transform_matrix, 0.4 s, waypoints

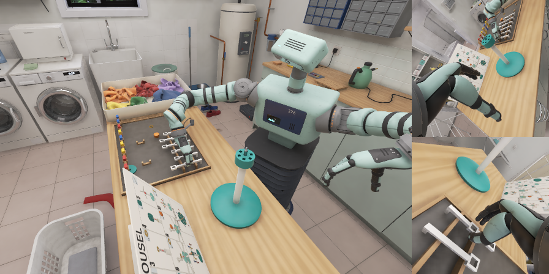R 518 -220 54, 0 0 -100, 42 91 0, 28, tips 13 19 104, 18 60 105, 4 60 105. L 503 294 309, 1 1 -100, -47 88 0, 81, tips 13 10 103, 18 -89 104, 3 -90 105. Base. Camera 935 231 647, -61 -51 -60, -66 75 2
right matrix: -0.909 0.417 -0.004 0.518 0.417 0.909 0.000 -0.220 0.003 -0.002 -1.000 0.054; gripper: 0.028; thumb: 0.013 0.019 0.104; index: 0.018 0.060 0.105; middle: 0.004 0.060 0.105
left matrix: -0.882 -0.471 0.010 0.503 -0.471 0.882 0.009 0.294 -0.013 0.003 -1.000 0.309; gripper: 0.081; thumb: 0.013 0.010 0.103; index: 0.018 -0.089 0.104; middle: 0.003 -0.090 0.105
base: 0.000 0.000 0.000

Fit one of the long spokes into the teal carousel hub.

right matrix: -0.909 0.418 -0.003 0.519 0.418 0.909 -0.001 -0.219 0.002 -0.002 -1.000 0.041; gripper: 0.017; thumb: 0.013 0.025 0.104; index: 0.018 0.054 0.105; middle: 0.004 0.054 0.105
